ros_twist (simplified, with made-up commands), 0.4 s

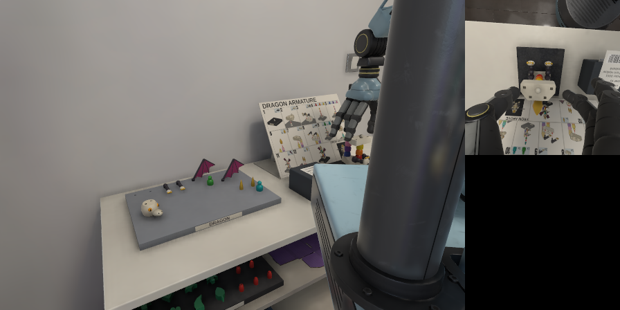R 693 7 177, 1 1 -100, -61 79 0, 83, tips 0 -56 177, 30 99 174, 0 50 178, -30 99 175. Camera -233 291 409, 93 17 -34, 17 -98 -4

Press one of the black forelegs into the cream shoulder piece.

twist: {linear: {x: -0.097, y: 0.185, z: 0.042}, angular: {x: 0.02, y: 0.02, z: 0.01}}
gripper: {position: 0.073}
thumb: {thumb_x: 0.000, thumb_y: 0.005, thumb_z: 0.001}
index: {index_x: 0.000, index_y: 0.029, index_z: -0.020}
middle: {middle_x: 0.000, middle_y: -0.037, middle_z: -0.040}
ring: {ring_x: 0.000, ring_y: 0.029, ring_z: -0.021}
